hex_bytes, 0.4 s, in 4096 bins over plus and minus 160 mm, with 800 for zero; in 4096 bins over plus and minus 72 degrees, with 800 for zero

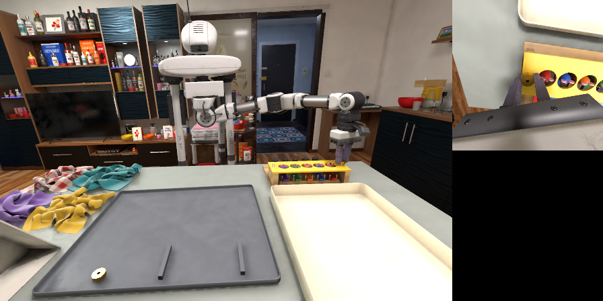R 441 312 742, 0 100 0, -94 0 -34, 26. Base. Camera 411, -1 33 95, 100 4 0

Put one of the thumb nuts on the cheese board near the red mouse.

7FD80480F7F77FDD7EFFF800800800
